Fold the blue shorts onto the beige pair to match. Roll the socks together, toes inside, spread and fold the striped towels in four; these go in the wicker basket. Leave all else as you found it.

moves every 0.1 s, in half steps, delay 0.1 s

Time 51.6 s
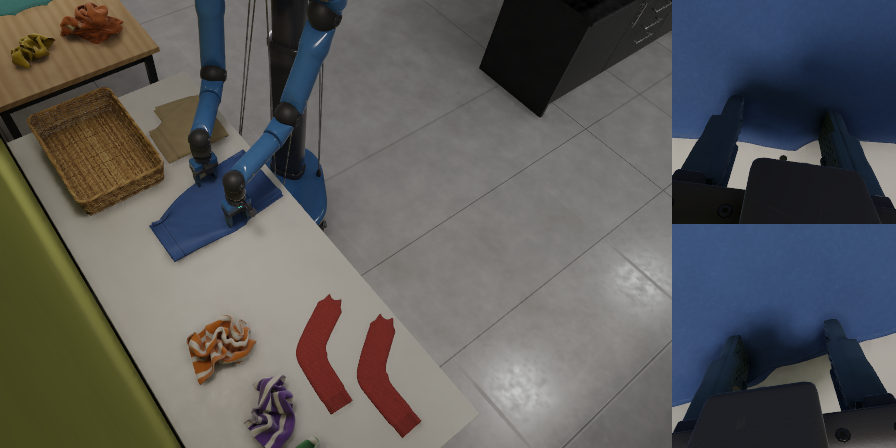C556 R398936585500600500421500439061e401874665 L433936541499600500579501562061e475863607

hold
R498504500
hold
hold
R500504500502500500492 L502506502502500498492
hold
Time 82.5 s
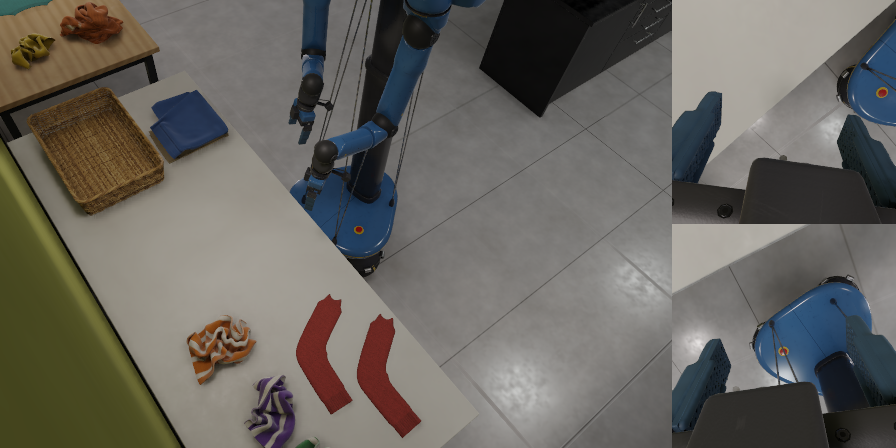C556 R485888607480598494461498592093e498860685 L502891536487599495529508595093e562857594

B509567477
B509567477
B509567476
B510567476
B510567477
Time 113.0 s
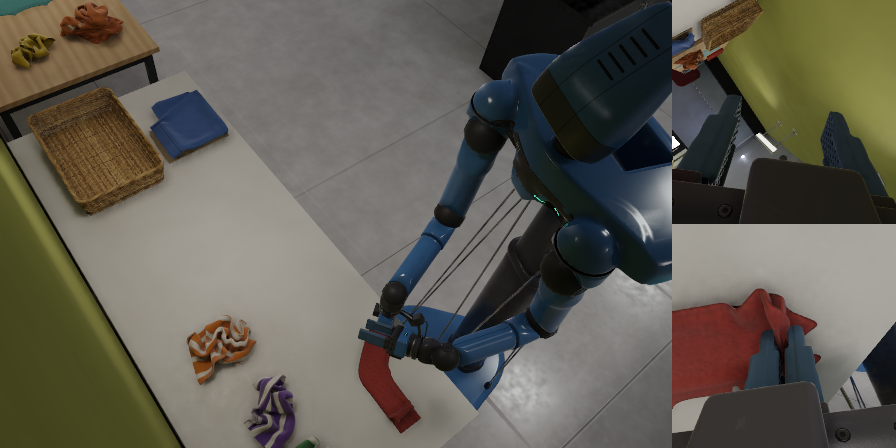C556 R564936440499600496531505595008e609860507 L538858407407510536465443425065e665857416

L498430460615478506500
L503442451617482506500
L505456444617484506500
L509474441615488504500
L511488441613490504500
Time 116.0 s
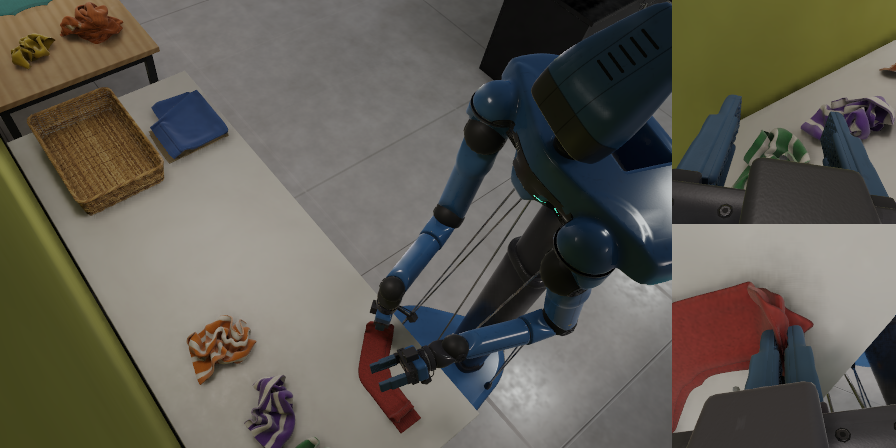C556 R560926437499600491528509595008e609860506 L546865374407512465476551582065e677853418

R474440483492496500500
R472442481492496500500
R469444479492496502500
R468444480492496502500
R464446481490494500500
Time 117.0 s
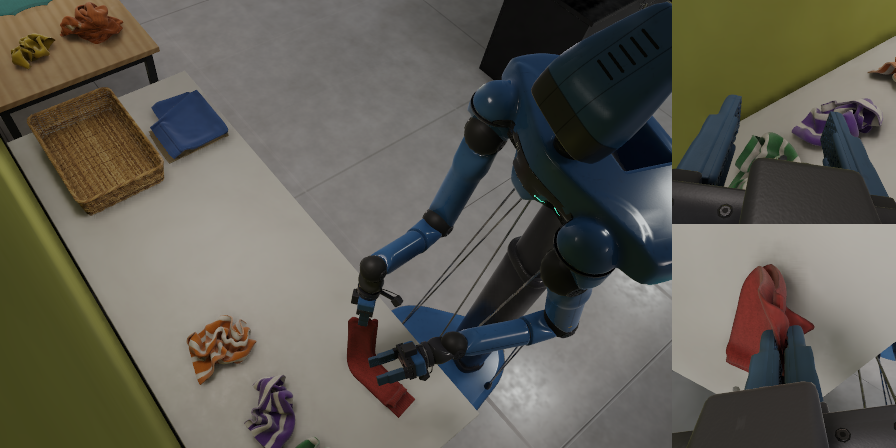C556 R542895426499596472520527594008e599858497 L545865379405511470480552583065e678853416

R461448479488494500500 L489500547500514500500
R463448479488494502500 L489500549500514500500
R463446479488494502500 L491500549500514500500
R465444476488494502500 L493500548500514500500
R468446474487492505500 L493500548500514500500
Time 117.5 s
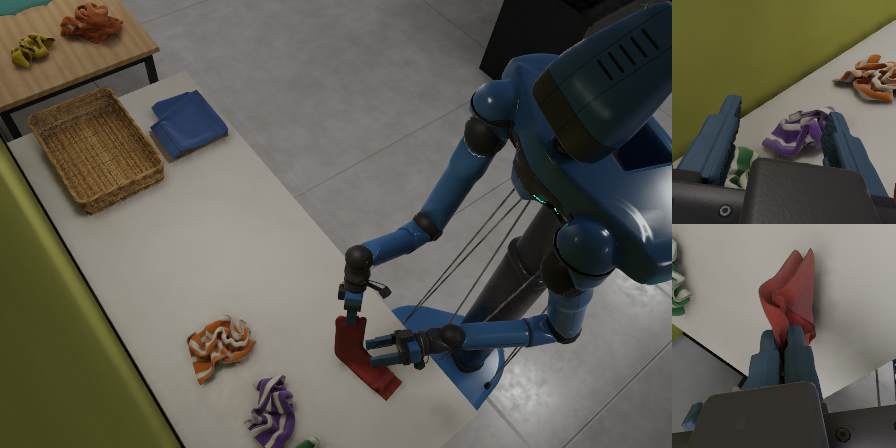C556 R531880420500592462514538591008e589855491 L542865392402512482491552585065e678853412

R468444474487492505500 L495500548500514500500
R468444474487492505500 L495500550500514500500
R470446473487490505500 L497500549500514500500
R475456478489492504500 L499500549500514500500
R483468485493496503500 L501500545500512500500
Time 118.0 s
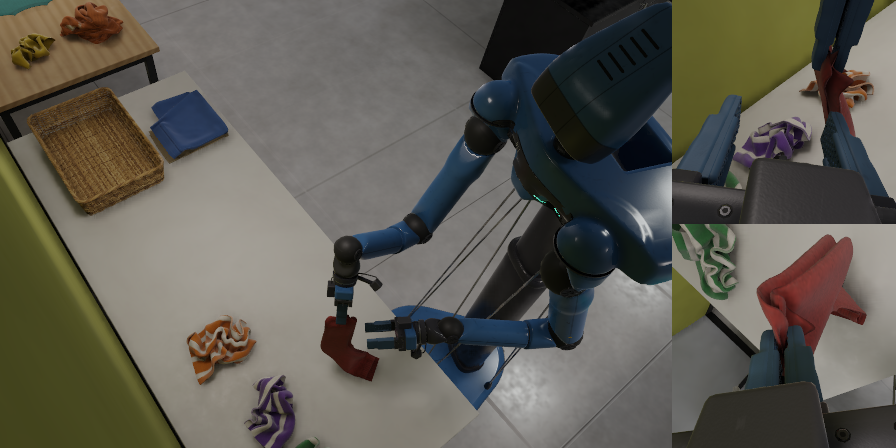C556 R522865413500587451505549587008e580851486 L541865405401512495502552585065e679853407

R493484493496498503500 L499500529500508500500
hold
hold
hold
hold
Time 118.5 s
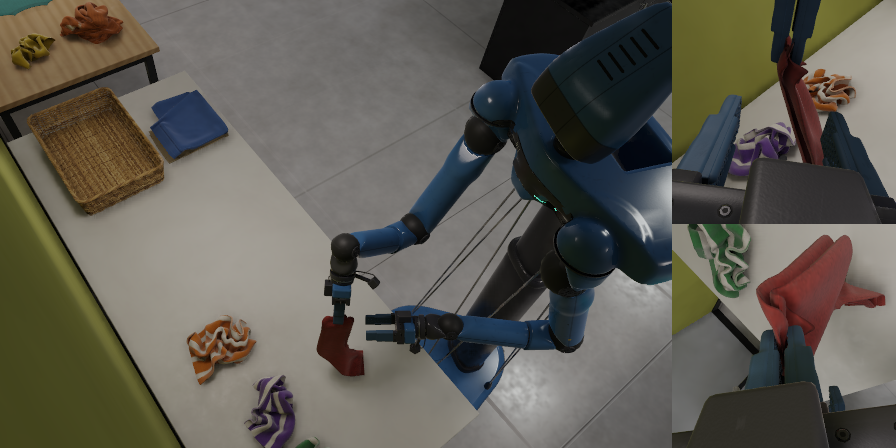C556 R521862412499586449503551586008e578849485 L540865410401512500506552585065e678853405

hold
hold
R500498500
hold
hold
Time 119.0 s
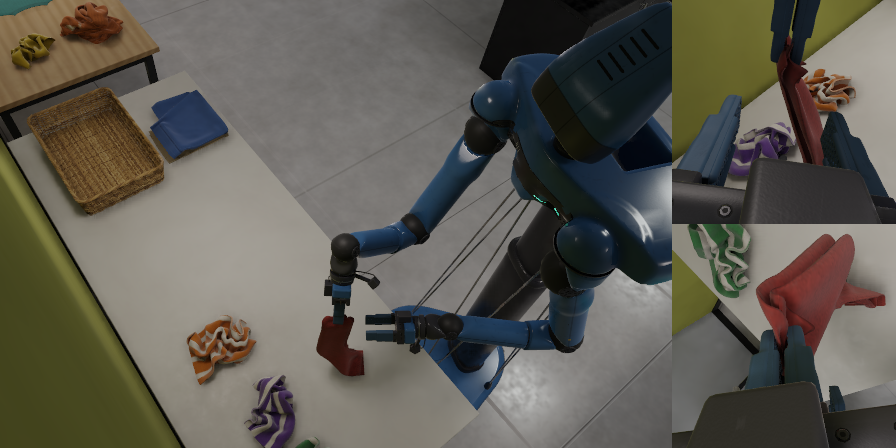C556 R521862412499586449503551586008e578849485 L540865410401512500506552585065e678853405

hold
hold
hold
hold
hold
hold
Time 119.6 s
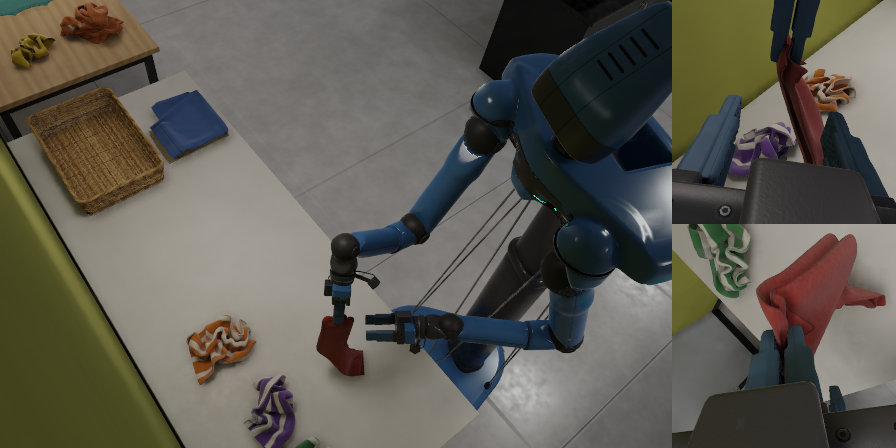C556 R521862412499586449503551586008e577849485 L540865410401512500506552585065e678853405

hold
hold
L496500501
L478502500500500502500
R500500500 L457506500
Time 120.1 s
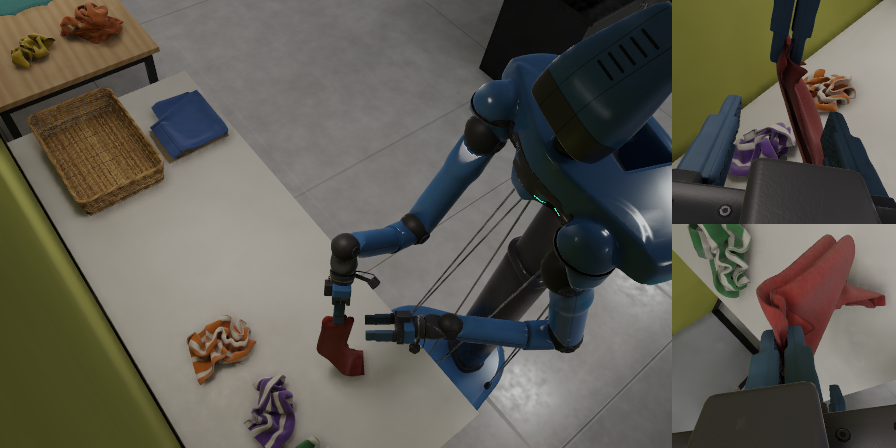C556 R521862412499586449503551586008e577849485 L540865410401511500506552585065e678853405

L447508498500498502500
L445506499500498502500
L447504500
L447502498500500502500
L447500498
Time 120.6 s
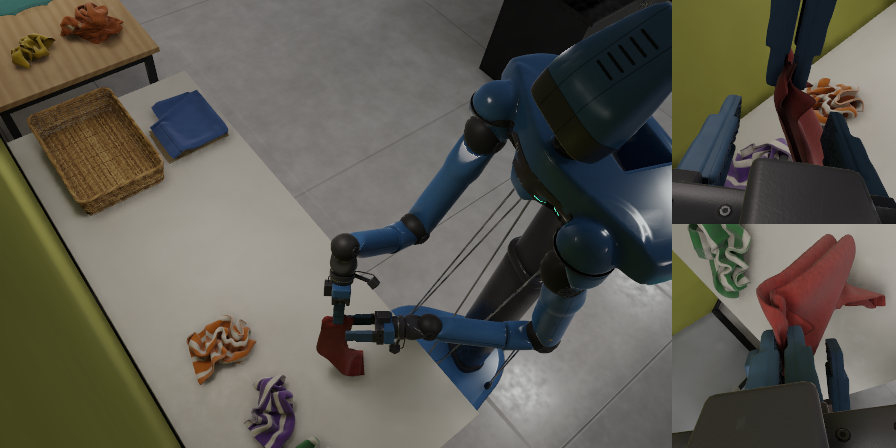C556 R521862412499586449503551586008e577849485 L525867409400509499504552585065e665857406

L451498499500498502500
L469498500
hold
hold
hold
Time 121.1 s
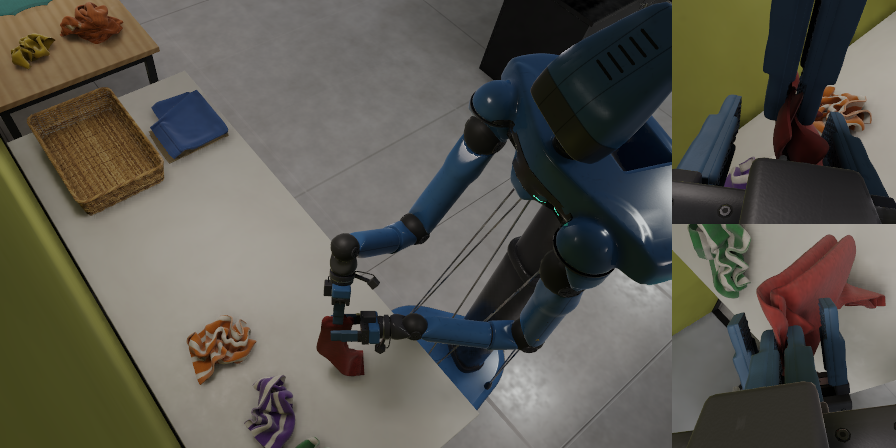C556 R521862412499586449503551586008e577849485 L516867409400508498502552586065e655859407

hold
hold
L502500500
hold
hold
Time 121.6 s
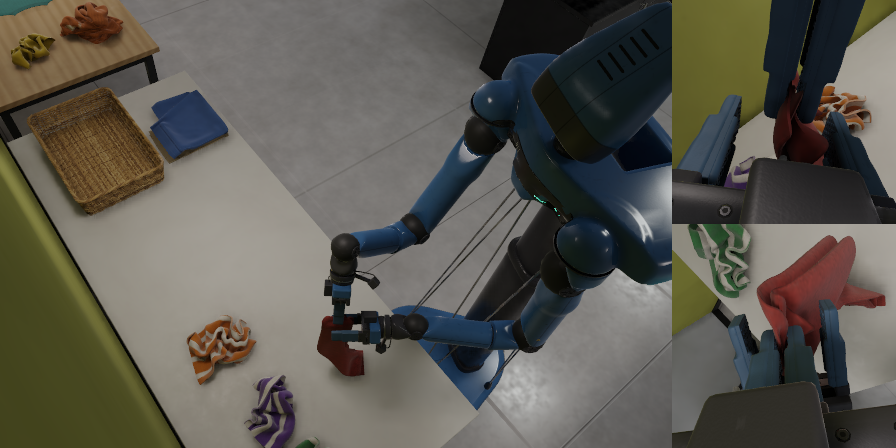C556 R521862412499586449503551586008e577849485 L517867409400508498503552586065e655859407

hold
hold
hold
hold
hold
hold
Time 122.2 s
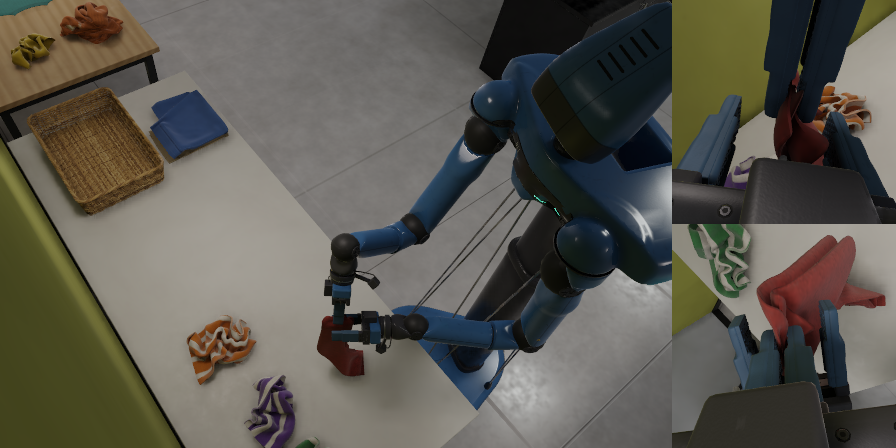C556 R521862412499586449503551586008e577849485 L517867409400508498503552586065e655859407

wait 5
L500500500500500500460
L500500500500500500460
L500498500500500500460
hold
hold
hold
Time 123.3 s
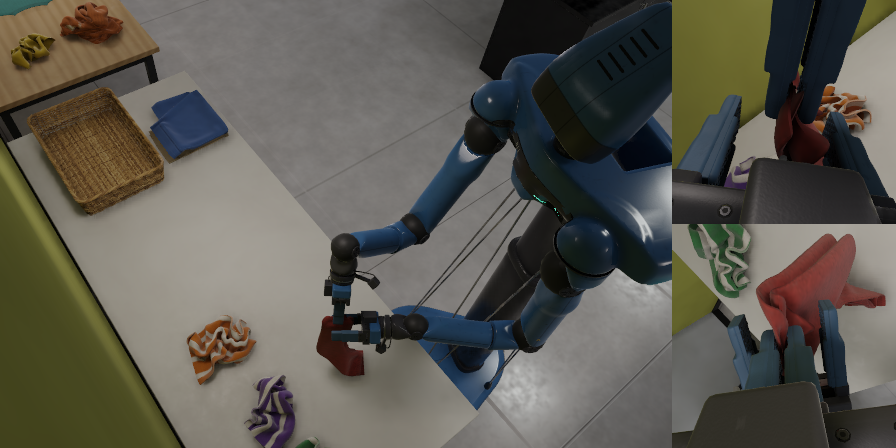C556 R521862412499586449503551586008e577849485 L517867409400508498503552586064e655859407

L500500502500500500460
L500500502500500500465
hold
hold
hold
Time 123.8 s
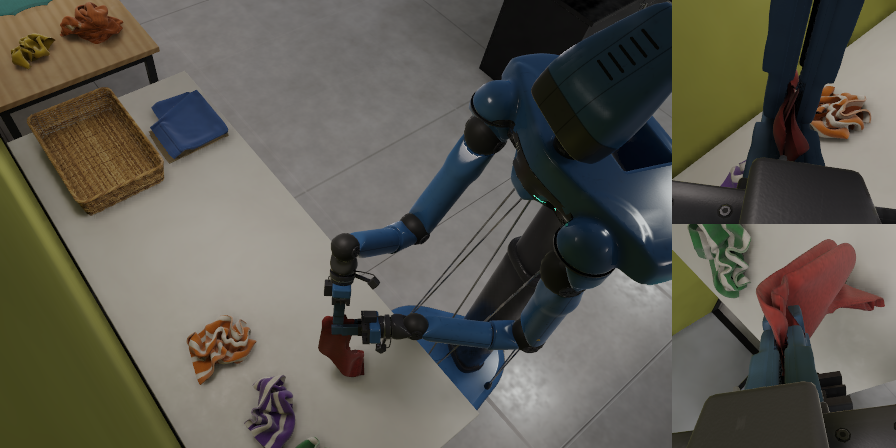C556 R521862412499586449503551586008e577849485 L517867409400508498503552586009e655859407

hold
hold
hold
hold
hold
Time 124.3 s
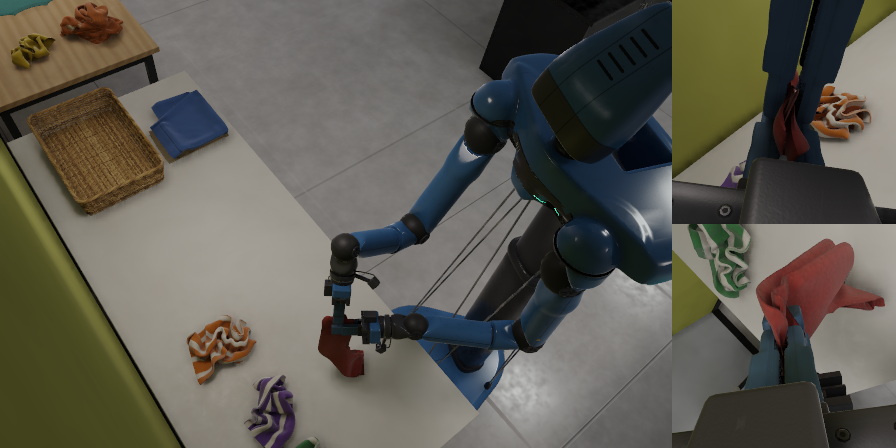C556 R521862412499586449503551586008e577849485 L517867409400508498503552586009e655859407

hold
hold
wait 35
R500500500500500500525
hold
hold
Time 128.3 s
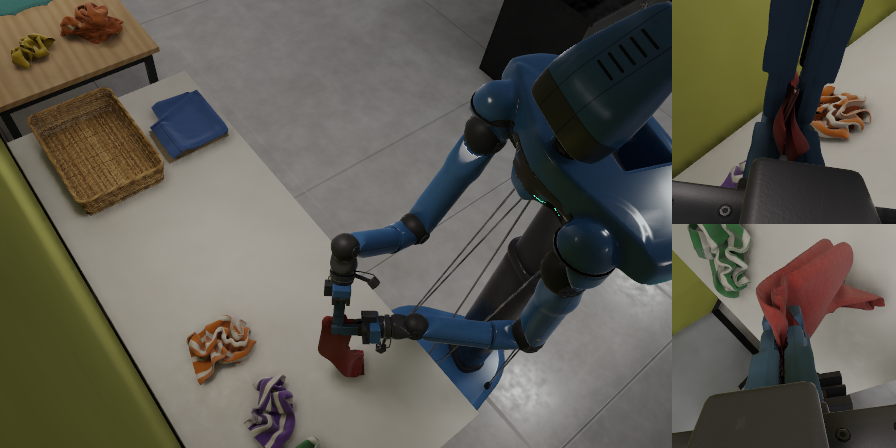C556 R521862412499586449503551586008e577849485 L517867409400508498503552586009e655859407

hold
hold
hold
R500498502
R502486508
R501472518500500500508
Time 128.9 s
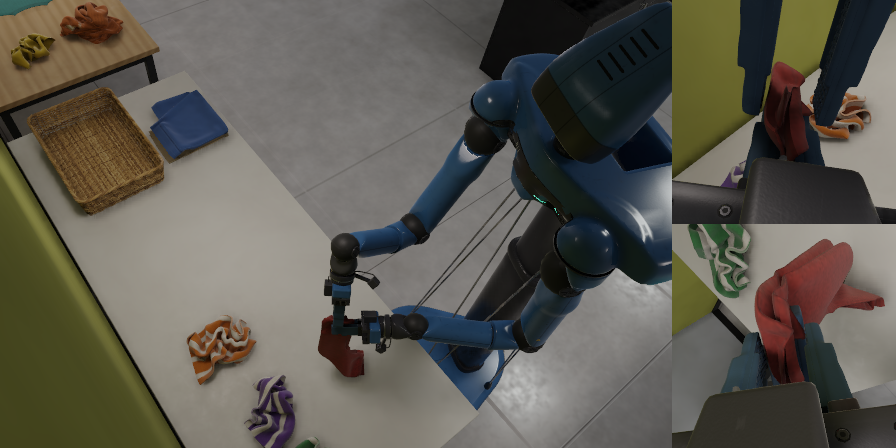C556 R521862412499586449503551586033e577849485 L517867409400508498503552586009e655859407

R498462531
R494460544500500500520
R487482558502500502500
R480510567505502503531
R477524572505502503500
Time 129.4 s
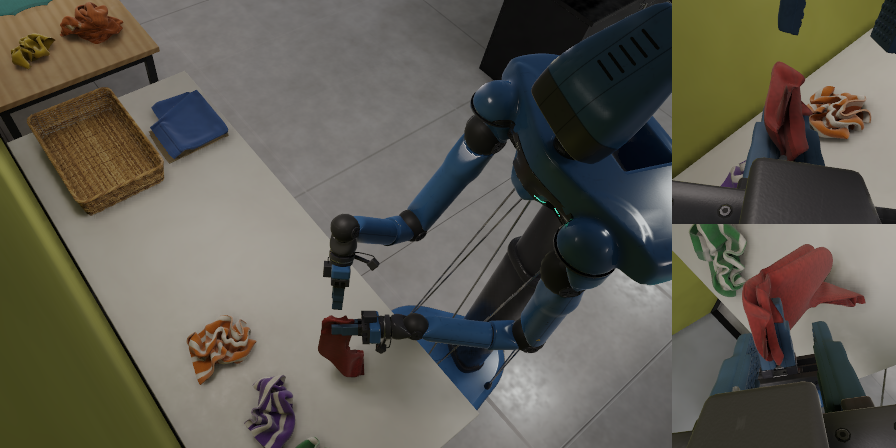C556 R519855424498586449502551586051e576849487 L517867409400508498503552586009e655859407

R478528574505500503518
R478526574505500503500
R477526572505502503512
R477526572505502505500
R477526570505502505506
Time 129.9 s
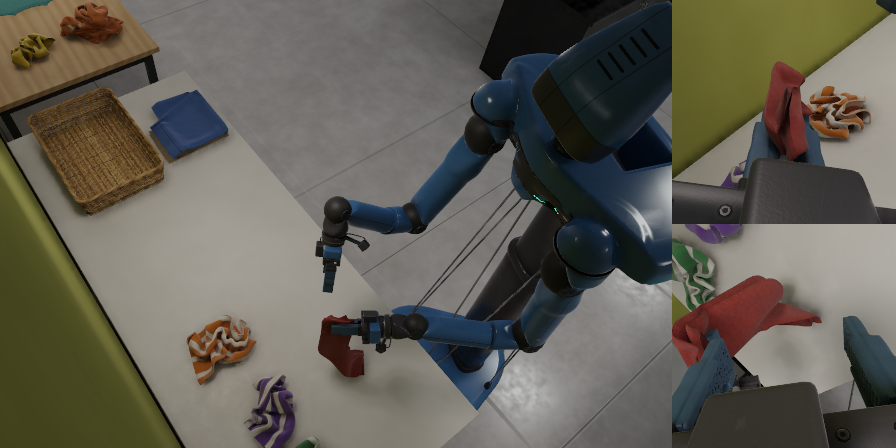C556 R512862444495588453502547588088e578852496 L517867409400508498503552586009e655859407

R481522559
R488516543502502502500
R492508522502500502500
R497502507
hold
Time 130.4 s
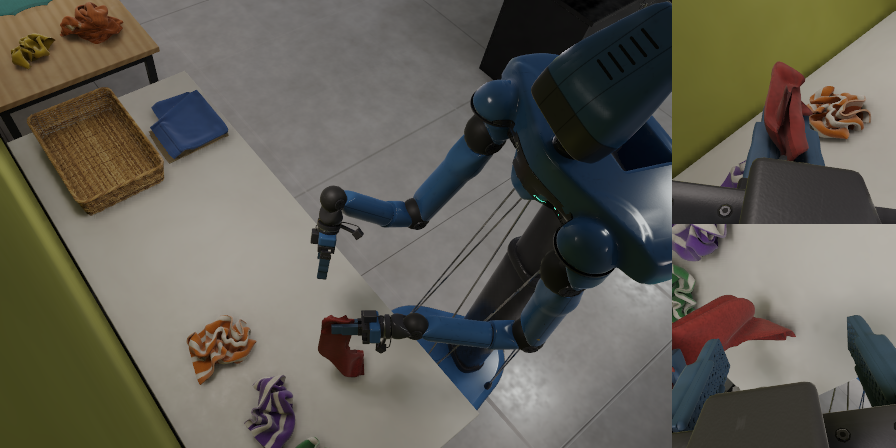C556 R508867456492589455501545589094e580854501 L517867409400508498503552586009e655859407

hold
hold
hold
hold
hold
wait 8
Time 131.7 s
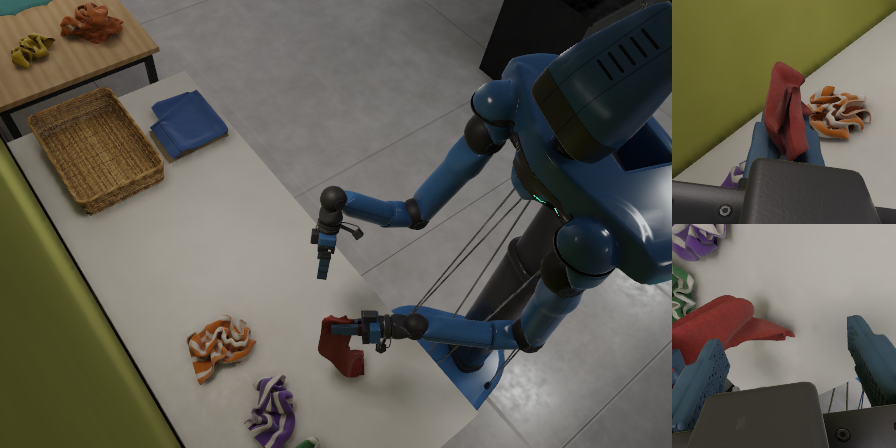C556 R509867456492589455501545589094e580854501 L517867409400508498503552586009e655859407

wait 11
L500500498486500501500
L500498498471500499500
L502498500465500501500
L502498500465500501500
L500500500465500501500
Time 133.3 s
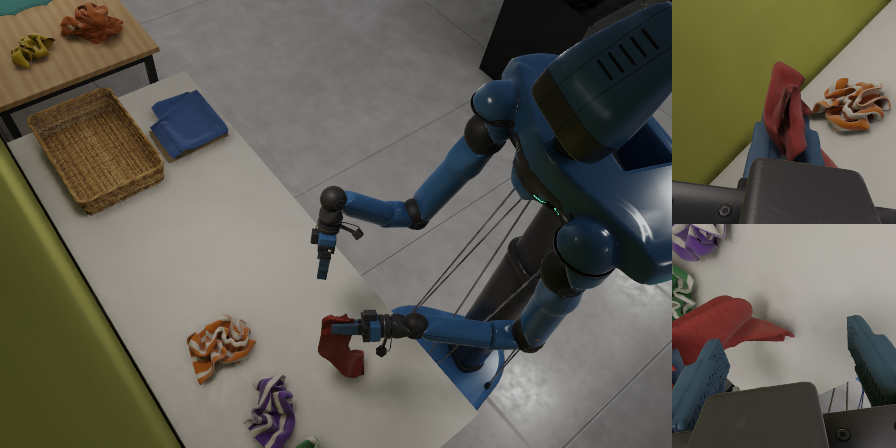C556 R509867456492589455501545589094e580854501 L517867409400507496502568573009e655859407

L500498500465500501500
L500498500465500501500
L500498498465498501500
L500498498467498500500
L500498500467500500500
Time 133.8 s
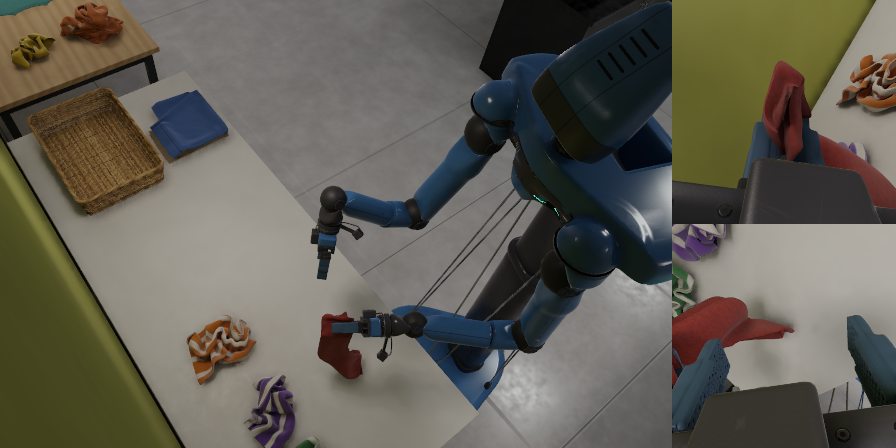C556 R509867456492589455501545589094e580854501 L516867409400505494502588547009e655859406

L502498500465500501500
L502498500465500501500
L500500498465500501500
L500500498465500501500
L500498500467498500500
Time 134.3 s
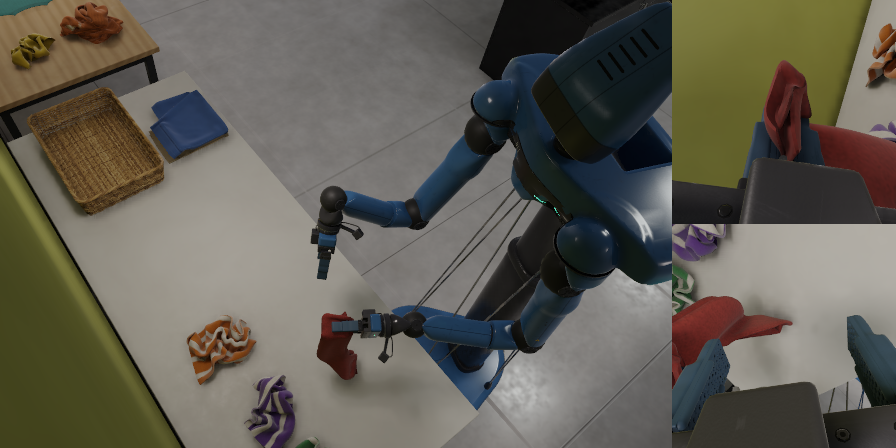C556 R509867456492589455501545589094e580854501 L516867409400502492501599516009e655859406

L500498500465498501500
L500498500465500501500
L502498500467500500500
L502498500465500501500
L500498500465500501500
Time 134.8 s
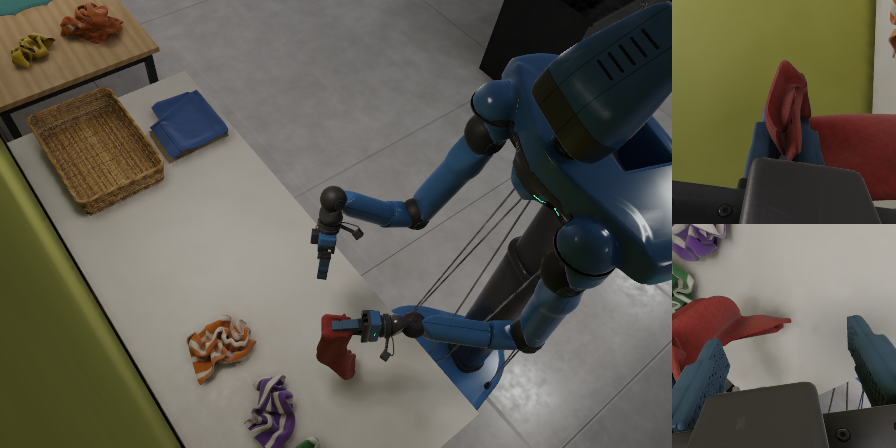C556 R509867456492589455501545589094e580854501 L517866409400499491501599483009e654859406

L500498500465498501500
L500498500465498501500
L500498502465500501500
L500498502467500500500
L500498500468500502500
